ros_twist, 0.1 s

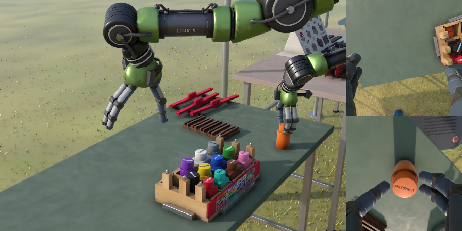R 187 -290 862, 0 0 -100, 0 100 0, 45, tips 0 -31 145, 12 31 147, -12 31 147. L 735 88 1092, 17 -2 -99, -92 -36 -15, 126, tips 0 75 145, 12 -74 147, -12 -74 147. Base. Camera 829 1111 1529, -16 -91 -39, -98 18 -1

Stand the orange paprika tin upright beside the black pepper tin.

right_twist: {linear: {x: 0.000, y: 0.000, z: 0.000}, angular: {x: 0.00, y: 0.00, z: 0.00}}
right_gripper: {position: 0.036}
right_thumb: {thumb_x: 0.000, thumb_y: 0.000, thumb_z: 0.000}
right_index: {index_x: 0.000, index_y: 0.000, index_z: 0.000}
right_middle: {middle_x: 0.000, middle_y: 0.000, middle_z: 0.000}
left_twist: {linear: {x: 0.000, y: 0.000, z: 0.000}, angular: {x: 0.00, y: 0.00, z: 0.00}}
left_gripper: {position: 0.126}
left_thumb: {thumb_x: 0.000, thumb_y: 0.000, thumb_z: 0.000}
left_index: {index_x: 0.000, index_y: 0.000, index_z: 0.000}
left_middle: {middle_x: 0.000, middle_y: 0.000, middle_z: 0.000}
cmd_vel: {linear: {x: 0.000, y: 0.000}, angular: {z: 0.00}}
